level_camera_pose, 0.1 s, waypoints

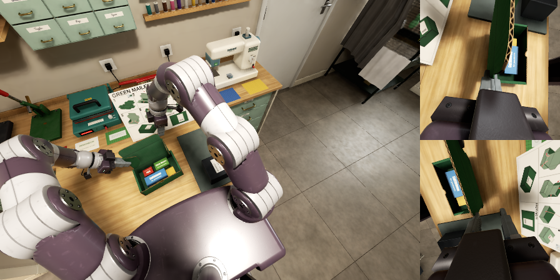R -236 628 458, -22 98 -2, -43 -7 90, 44. L -394 728 330, 56 78 27, 44 0 -90, 3. Base. Camera 871, 0 85 53, 100 0 0
R441657364478598498457493590044 L402682333556578527544500410003 B500500500

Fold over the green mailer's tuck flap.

R427657357477597498458492590045 L403682333556579526544499410000 B500499500
